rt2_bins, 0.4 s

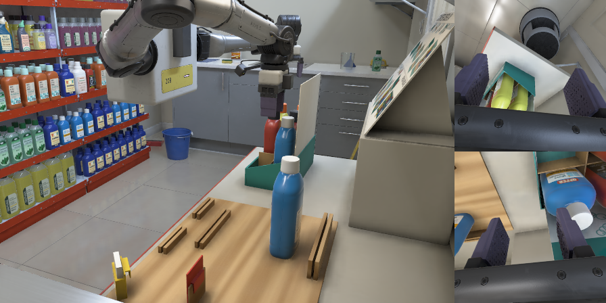R 456 -163 238, 1 0 -100, 2 100 0, 60. L 369 320 268, 0 0 -100, 91 42 0, 94. Camera 716 -1134 461, -35 88 -32, 93 37 2

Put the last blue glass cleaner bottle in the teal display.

0 156 50 129 128 130 130 92 128 128 128 128 128 128 0
